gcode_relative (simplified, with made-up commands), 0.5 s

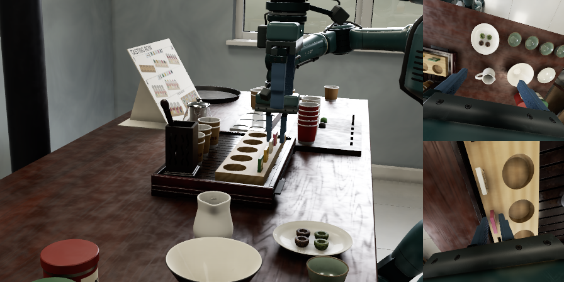R 458 -123 84, 0 0 -100, 100 0 0, 24. L 381 387 301, 0 0 -100, 0 100 0, 110. Base. Camera 264 1299 476, 24 -93 -27, -97 -26 2

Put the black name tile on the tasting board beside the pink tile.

T1 G91 G1 X-10.4 Y-27.9 Z42.9
